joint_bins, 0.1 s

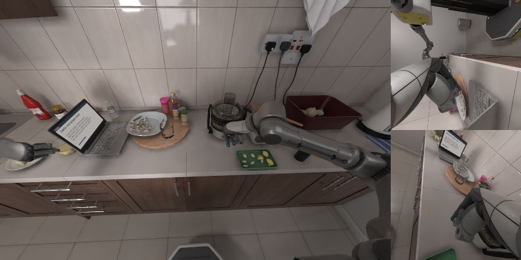R joints 38 64 -40 134 66 -65 16, 528 -179 132, 0 0 -100, 58 82 0, 0, tips 22 47 87, 19 51 134, 6 47 80, -11 44 71. L joints 6 65 23 82 119 -99 -132, 516 579 154, 68 -34 -64, 45 89 0, 0, tips 22 -47 87, 19 -50 134, 7 -47 80, -11 -44 72. Torso joints 795. Base. Head -3 43. Camera 137 -2 599, 73 -4 -68, -5 -100 0

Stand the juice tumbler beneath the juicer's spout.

128 128 128 128 128 128 128 0 128 128 128 128 128 128 128 128 128 128 128 128 128 128 128 129 128 128 128 0 128 128 128 128 128 128 128 128 128 128 128 128 128 128 150 128 128 128
